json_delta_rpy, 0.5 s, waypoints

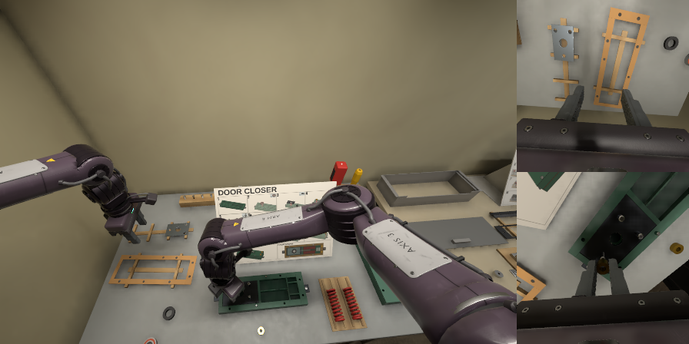R 344 73 74, 0 0 -100, -71 -71 0, 17. L 494 338 207, 0 0 -100, -100 0 0, 53. Base. Head -5 44. Camera 138 -3 789, 71 -6 -70, -8 -100 0

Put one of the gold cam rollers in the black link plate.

{"right": {"position": {"x": 0.9, "y": -1.9, "z": -8.6}, "rotation": {"roll": 0.1, "pitch": 0.0, "yaw": 0.0}, "grip": 0.00}, "left": {"position": {"x": -0.2, "y": 0.0, "z": 0.1}, "rotation": {"roll": 0.1, "pitch": 0.0, "yaw": 0.0}}}
